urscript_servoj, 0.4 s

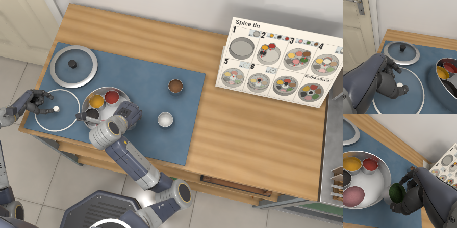R joints 29 42 -67 113 10 -105 55, 466 -101 139, 0 0 -100, 99 -17 0, 35, tips 15 13 125, 15 80 126, 6 45 63, -10 42 56, -22 41 51. L joints 65 0 -41 110 39 -70 11, 474 206 83, 23 -65 -72, -94 -34 0, 22, tips 15 -21 125, 15 -73 126, 6 -43 75, -9 -40 66, -22 -39 60. Torso joints 643. Base. Camera 164 -326 1212, 31 7 -95, 23 -97 0
servoj([0.4994, 0.7285, -1.1665, 1.9754, 0.1800, -1.8274, 0.9676]) # right
rq_move(163) # right
set_thumb([0.015, 0.013, 0.125]) # right
set_index([0.015, 0.080, 0.126]) # right
set_middle([0.006, 0.045, 0.063]) # right
set_ring([-0.010, 0.042, 0.056]) # right
set_little([-0.022, 0.041, 0.051]) # right
servoj([1.1318, -0.0063, -0.7137, 1.9164, 0.6820, -1.2291, 0.1954]) # left
rq_move(197) # left
set_thumb([0.015, -0.021, 0.125]) # left
set_index([0.015, -0.073, 0.126]) # left
set_middle([0.006, -0.043, 0.075]) # left
set_ring([-0.009, -0.040, 0.066]) # left
set_little([-0.022, -0.039, 0.060]) # left
set_torso([0.643])
set_base([0.000, 0.000, 0.0000])

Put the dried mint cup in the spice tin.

servoj([0.2101, 0.7868, -1.0856, 1.8113, 0.0749, -1.9814, 1.2658]) # right
rq_move(204) # right
set_thumb([0.015, 0.024, 0.124]) # right
set_index([0.016, 0.069, 0.125]) # right
set_ring([-0.011, 0.042, 0.057]) # right
set_little([-0.021, 0.041, 0.052]) # right
servoj([1.1322, -0.0077, -0.7133, 1.9178, 0.6824, -1.2299, 0.1944]) # left
rq_move(199) # left
set_index([0.015, -0.072, 0.125]) # left
set_middle([0.006, -0.043, 0.074]) # left
set_ring([-0.010, -0.041, 0.066]) # left
set_little([-0.021, -0.039, 0.060]) # left
set_base([0.000, 0.000, -0.0001])
